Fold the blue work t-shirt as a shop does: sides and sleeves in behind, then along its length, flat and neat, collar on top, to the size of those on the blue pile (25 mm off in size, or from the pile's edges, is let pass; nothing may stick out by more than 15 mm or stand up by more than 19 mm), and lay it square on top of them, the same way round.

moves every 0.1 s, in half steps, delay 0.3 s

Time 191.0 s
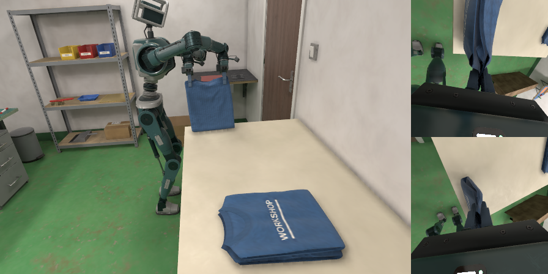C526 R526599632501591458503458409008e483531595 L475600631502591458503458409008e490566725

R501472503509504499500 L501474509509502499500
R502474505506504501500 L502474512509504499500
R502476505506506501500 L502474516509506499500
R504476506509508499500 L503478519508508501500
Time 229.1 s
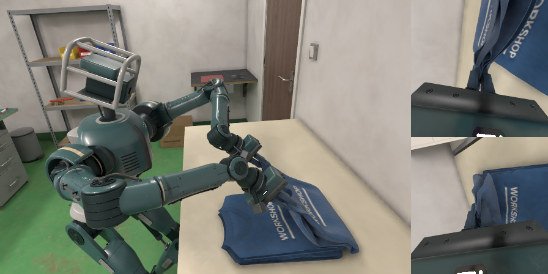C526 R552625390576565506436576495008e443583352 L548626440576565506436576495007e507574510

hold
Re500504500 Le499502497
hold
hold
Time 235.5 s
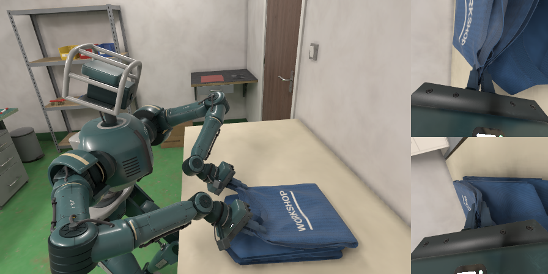C526 R532647387582556506444583495008e429599339 L528648438582557507443582495007e507584497

R487514499499500497500 L487514499501500498500
R489510500 L489512500501500498500
R489510500501500498500 L490510498499500497500
R491508501501500498500 L492506499499500497500
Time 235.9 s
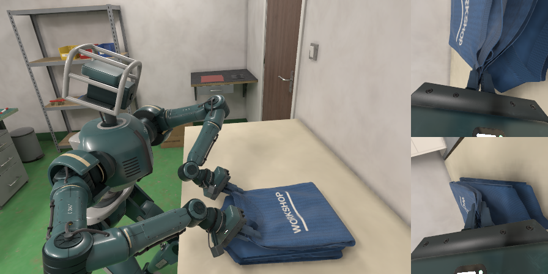C526 R528651386583555506445584495008e426602337 L524652437583555507445584495007e507587493

R494506499501500498500 L493506501501500498500
R494506499501500498500 L493504501
L496504500501500498500e495494491
Le495492491
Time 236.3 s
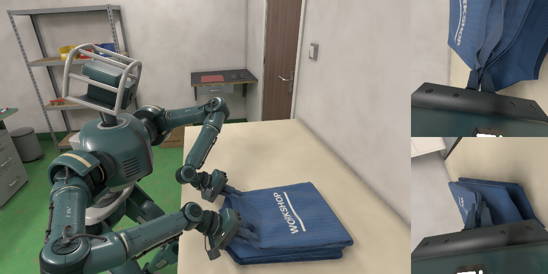C526 R527653386584554507447584496008e424605336 L522654437584553507447585495007e507588491

hold
hold
hold
hold
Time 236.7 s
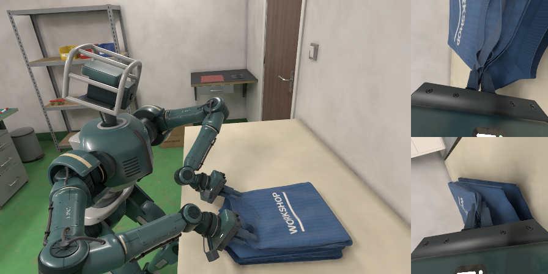C526 R526653386585553507447585496008e423606336 L522655437585552507448585496007e506587490

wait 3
R498500499500500500510 L500500500500500500510
hold
R500500500 L498498499500500500495
hold
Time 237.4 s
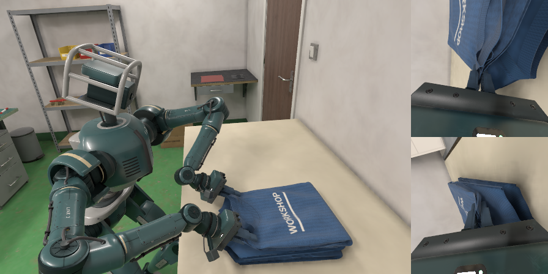C526 R526653386585553507447585496008e423606336 L522655437585553507448585496008e506587489

R500500500500500500504
hold
R498500499500500500492
hold
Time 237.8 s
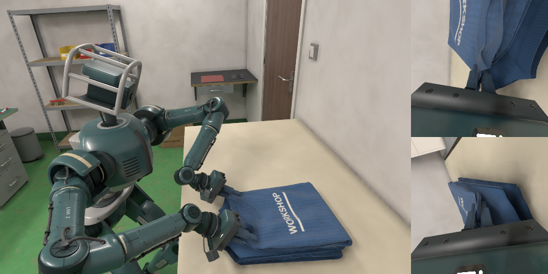C526 R526654386585553507447585496012e423606336 L522655437585552507448585496009e506587489

R500498500500500500507 L500500500500500500507
hold
R500498500500500500511 L502498501500500500510
R502498501
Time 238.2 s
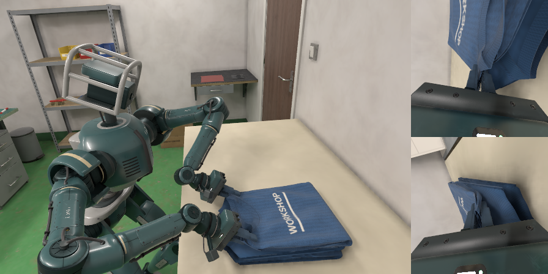C526 R526653386585553507447585496009e423606336 L522655437585553507448585496009e506587489

R502500501500500500508 L500500500499500502507
R502496501 L500498500
R498500499 L498498499
R494498499 L496498500
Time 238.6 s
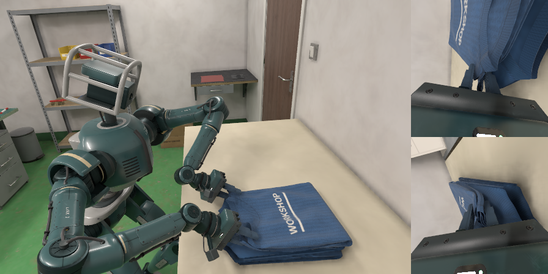C526 R526653386585552507448585496026e423606336 L522654437585552507448585496026e506587490

R489498500499500502503 L491498501502500501504
R487498499 L487498501
R487500499500500500500 L485500500e490488487
R486500498 L485500500
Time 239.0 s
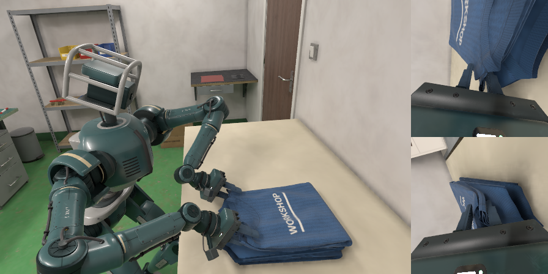C526 R525652386585552507448585496032e423605336 L521653437585553507448585495032e506587490

R483498499500500500503 L485500500500500500503
R483498499 L483498499
R485498500 L483500499e490488487
R483498499 L483498499e487480486
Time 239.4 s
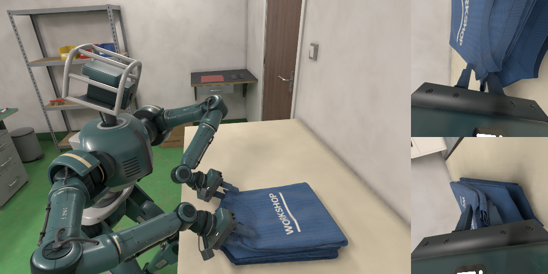C526 R522652386585553507448585496035e420605335 L518653437585553507447585496035e504585488

R483496499501500503503 L483496499501500503503e489478491
R480494500500500504500 L481496498500500504500e492484494
R482494501499500506500 L480496500499500506500
R481494498499500506500 L480494500
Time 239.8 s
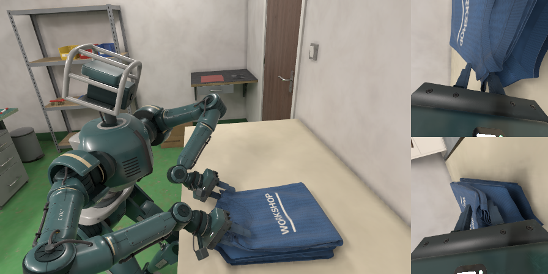C526 R519651386585553507447585496038e418605334 L515652437585553507447585496038e503583486

R481496498 L482492501498500504500e493484497
R487496499499500502500 L487496499e492486494
R493498501499500502500 L494498499501500503500e494492498
hold
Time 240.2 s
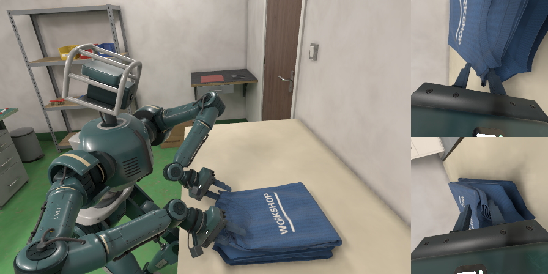C526 R515650386582556506444583496039e415604333 L511651437583556507444583496039e501580485

hold
hold
hold
hold
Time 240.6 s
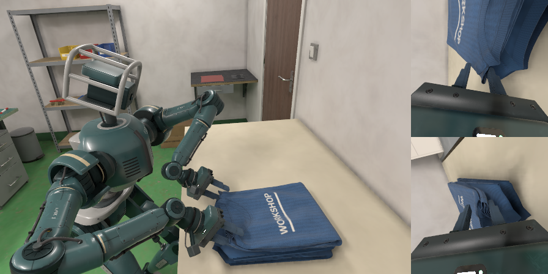C526 R513650386582557506443582495039e414603333 L509651437582557507443582496039e500579484

hold
R500490500501500503500e503480503 L500490500499500502500
R498478499499500506500e501476503 L498478499498500506500
R498470499499500506500e502474505 L497472501499500508500
R500474500499500508500 L500474500501500509500
R504476500501500509500 L504476500501500509500
R509476499500500511500 L508478501499500508500
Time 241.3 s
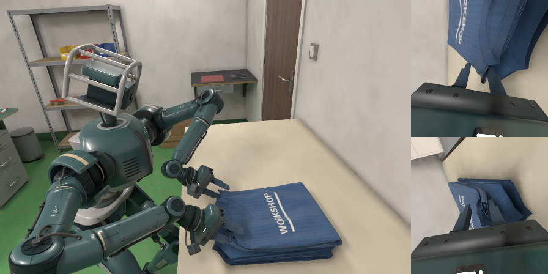C526 R513648386581559506441581495039e414600333 L509649436581559507442581495039e500577486

R512478498500500511500 L511480500498500510500
R513480501500500511500 L513480501500500511500
R515480500500500511500 L515480500500500511500
R514482502498500510500 L513482501500500511500
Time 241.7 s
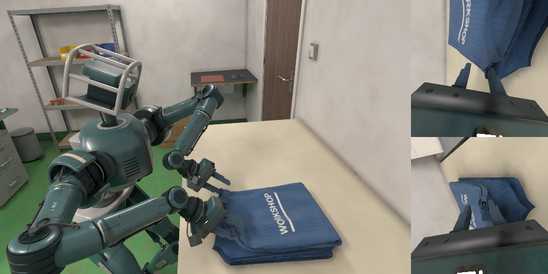C526 R514642386577564506436577495039e415595334 L510644437577564506436577495039e501574491

R508488501499500508500 L509488499
hold
R500498500500500500500
R500500500
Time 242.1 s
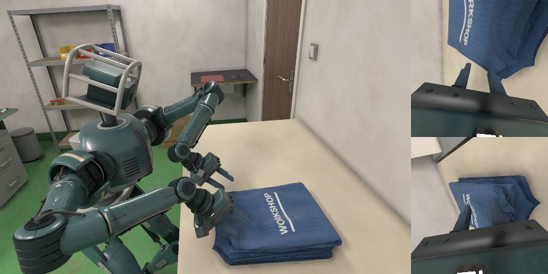C526 R517638386572570506431572494039e419591337 L513640437571570506430572494039e502573496

hold
hold
hold
hold
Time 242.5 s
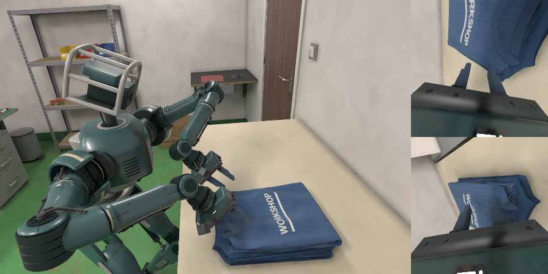C526 R517638386570571506430571494039e419590337 L513639437571570506430571494039e502573497

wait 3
R475506492500502496514 L479506504501502498514
R452512484501504492526 L457510508501504494526
R441516481502506490500 L449514508500504489500
R450516485501506492521 L457516508500504489532
R461520490499504491500 L467520506501504492500e481490464
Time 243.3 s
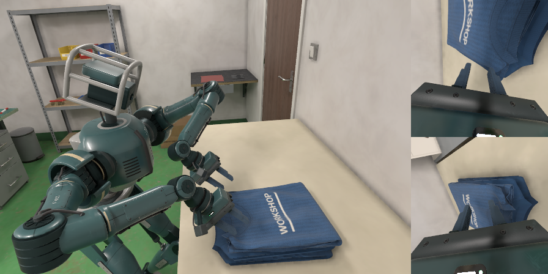C526 R514639385572569505431572495045e418591336 L511640437572570505430572495039e502573497

R470524494499500491509 L475522502501502492533e473482460
R479526498501500492500 L480524500499500491500e477490462
R485528500501500494506 L485528500499500493521
R489528500501500494500 L489528500501500494500
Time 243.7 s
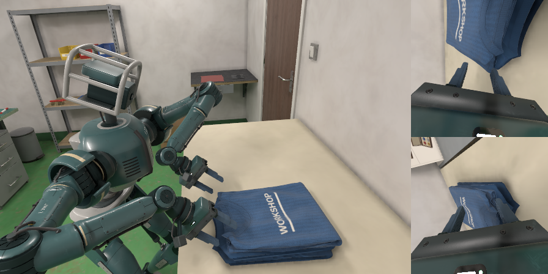C526 R504643382577563503437577497076e405598332 L501644438577563503437577498061e497570488

R491528501501500494500 L492528499501500494500
R494528499501500494500e493510497 L496528500501500494500
R496528500e500510500 L497526501
R502524501499500497500 L502524501
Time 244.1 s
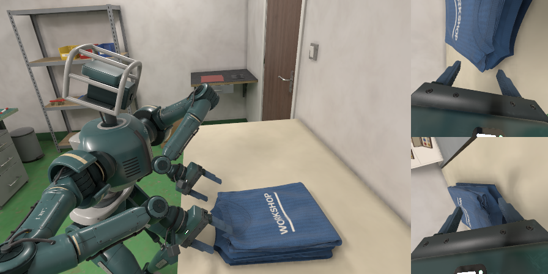C526 R501648382580560503440580498082e402601331 L499649438580560503440580498082e496572482

R506522501499500497500 L504520500501500498500
R511514500 L511514500
R515510500 L515510500
R517504501 L517506501
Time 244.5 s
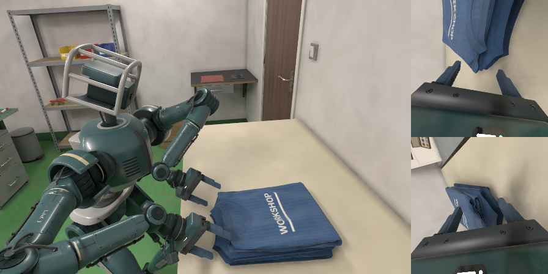C526 R501653382582558503442582498082e402604331 L499654438582558504442582498082e495575478

R517502501 L515502500
R515502500 L515500500
R515502500 L515500500
R515502500 L514500502
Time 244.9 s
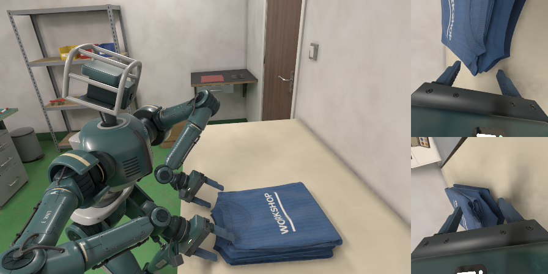C526 R504655382582557503443582497082e405605331 L502656439582557504443582498082e496576478

R515502500 L513500501
R515502500 L513500499
R515502500 L515500500
R517502501 L515500500
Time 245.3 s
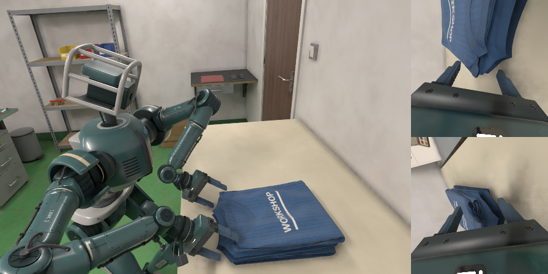C526 R507655382582557503443582497082e407605331 L504656439582557504443582498082e497576480

R515502500 L515500500
R515502500 L513500499
R515502500 L515500500
R515500500 L515502500
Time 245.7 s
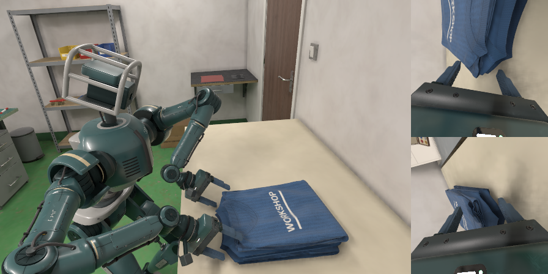C526 R510655382582557503443582497082e410604332 L507656439582557504443582498082e497576481

R515500500 L514502502
hold
L504500500
hold
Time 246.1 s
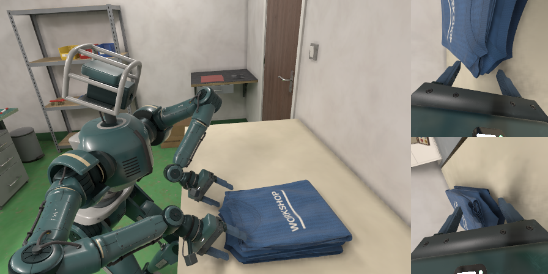C526 R513655382582557503443582497082e412604333 L510656439582557504443582498081e498575483

hold
R491500501 L492498499
R483496499e487494499 L483496499
R478492499 L477494499
R480490502500500500493 L479490498500500500493
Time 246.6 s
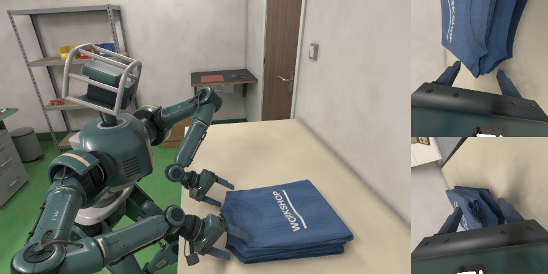C526 R513655382582557503443582497082e413604333 L511656439582557504443582498082e498575483

R481486505 L482486492
R482482506500500500491 L482484490500500500487
R485482509 L486482487
R488482512500500500493 L488482486500500500493
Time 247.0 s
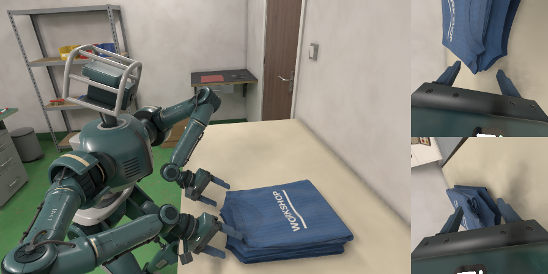C526 R509653383582557503443582497075e410603332 L507654438582557504443582498077e497575482

R494486515 L496488485
R497492512501500498494 L498492484499500497494
R501498513 L503496484
R503500514501500498493 L503498484501500498493
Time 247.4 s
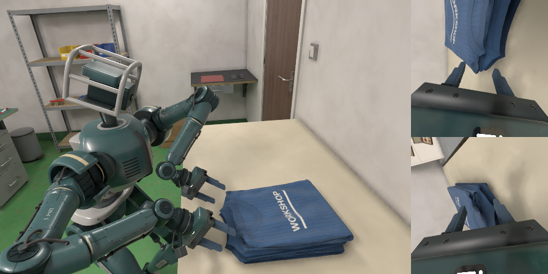C526 R506650385582557503443582497061e408602332 L504651436582557504443582498061e495573481

R502500516 L503502484
R503500514500500500494 L503502484500500500494
R503500514 L504500485
R503500512 L504500486
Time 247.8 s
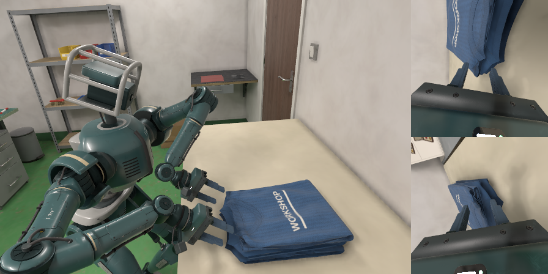C526 R506649387583556503444583498048e410602332 L504650432583556504444583498048e494573479

R501500507501500498500
R501500503 L500500496
hold
hold
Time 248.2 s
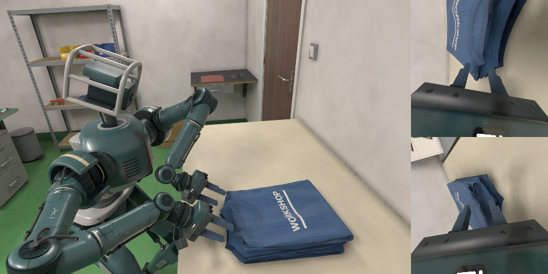C526 R507649390583556503444583498042e412602333 L505650429583556504444583498042e493574477

R504500502 L506502501499500506503
R508500501 L511504500500500515507
R512500503 L513506499499498522500
R511500505 L512506498499500523503
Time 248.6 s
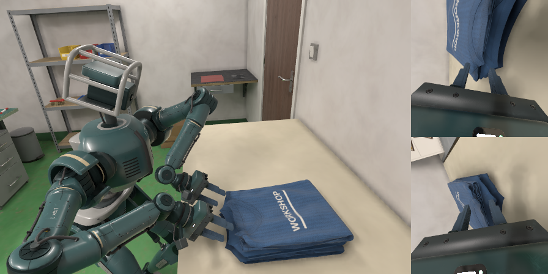C526 R507649390583556504444583498042e413603333 L505650429582557504444582498042e493574477

R509500504 L512506497499500522500
R510500502 L513504499499500522504
R512500503 L512504498499500522500
R512500503 L512506498499500522500
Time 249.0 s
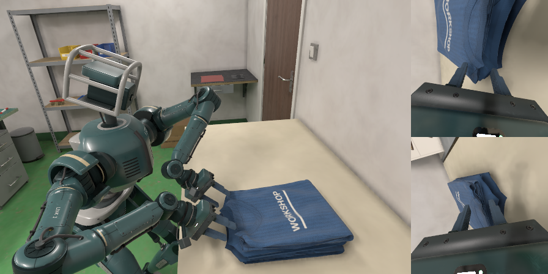C526 R509649391583556504444583498042e415602333 L508651429573568503432573497052e497575482

R512500503e515492506 L513506499499500517500
R513500501 L515504500499500513500
R513500499 L513504499498500510500
R513502499 L513504499501500509500
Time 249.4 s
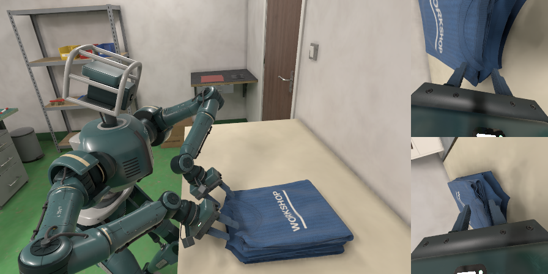C526 R511649392583556504444583498042e417602334 L510652428562579503422562497056e501576489

R513500501 L513504501
R511500500 L514504502
R511500500 L513502501
R511500500 L511502500
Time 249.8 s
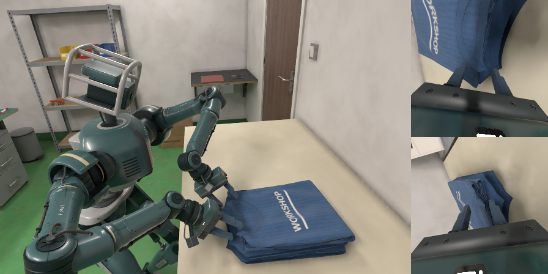C526 R514649392583556504444583498042e419601335 L513653428556583503417556497056e503577492

R511500500 L511502500
R509498499 L511502500
hold
hold
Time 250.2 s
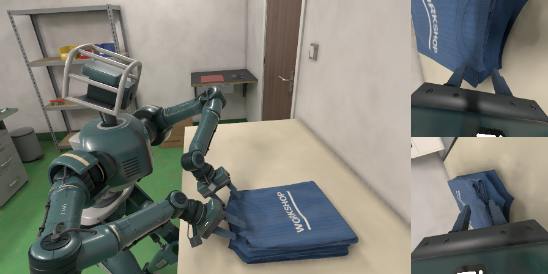C526 R516649392583556504444583498042e421601335 L515653429556583503417556497056e503578493

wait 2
R503500497 L500502500500500496500
R508500497 L498500499499500491497
R511500496 L498500499500500489500
R509500495 L498500499499500491500
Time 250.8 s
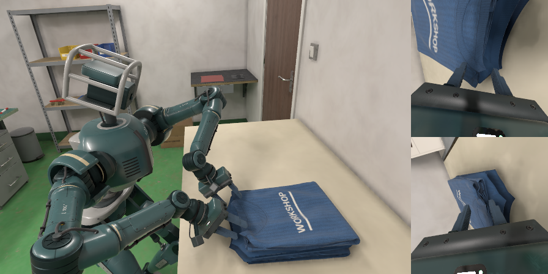C526 R517649392583556504444583498042e422601336 L516653429556583503417556497056e504578494

R508500497 L498502499499500491500
R509500499 L496502500500500489500
R509500499 L496502500500500489500
R509498499 L496502500499500491497
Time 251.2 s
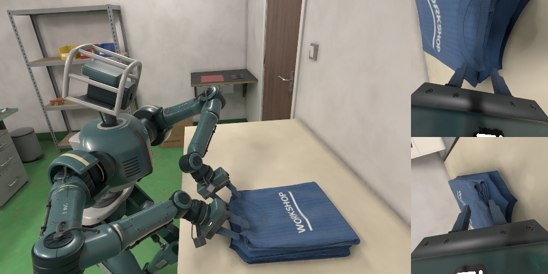C526 R519649391583556504444583498042e422601336 L515653429561579503421561497053e503577492

R506496501 L496502498499500491500
R506494501 L498502499500500489500
R507494499 L498502499502500490500
R509494499 L498502499501500492500
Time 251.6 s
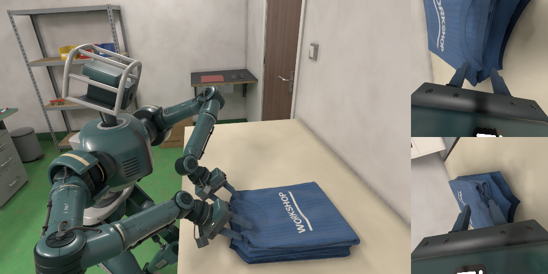C526 R520649391583556504444583498042e424601336 L514653429567574503426567497049e501577488

R508492501 L498504499499500491500
R508492501 L497504501499500491497
R507494499 L497504501499500491500
R509494499 L498502499500500489500
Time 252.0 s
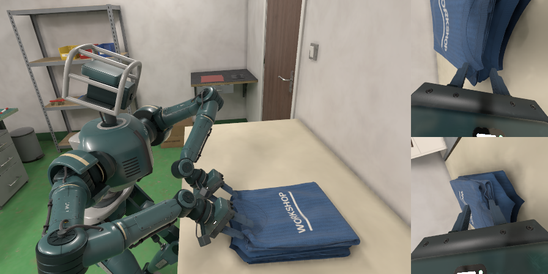C526 R522647391583556504444583498042e424600337 L514652429572570503430572497049e500576486

R508494501 L498502499500500489500
R506498501 L498504499501500492500
R505500498 L498504499501500492500
R507500499 L498504499499500491497
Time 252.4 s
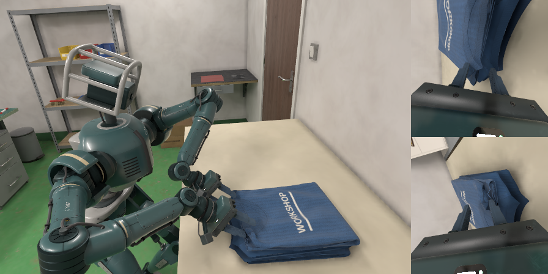C526 R523646391583556504444583498042e425599337 L513652429576564503436576497045e499576483

R506500501 L498504499499500491500
R506500501 L498504499499500491500
hold
L500502500
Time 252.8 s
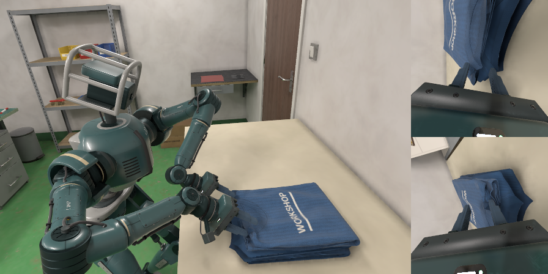C526 R524645391583556504444583498042e426599338 L513653429581559504441581498043e497576480

hold
hold
hold
hold
hold
